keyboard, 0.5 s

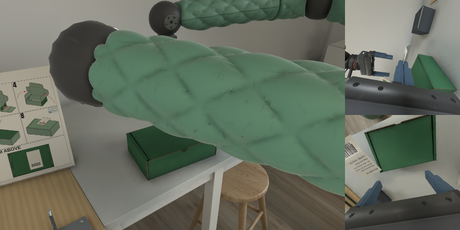R -20 378 763, 0 100 0, -88 0 -48, 110. L 144 412 723, -66 10 75, 6 99 -8, 0. Base. Camera 567, 0 52 85, 100 0 0

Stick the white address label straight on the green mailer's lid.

R> a1 s1 L> a92 f17 s49 e11 x1
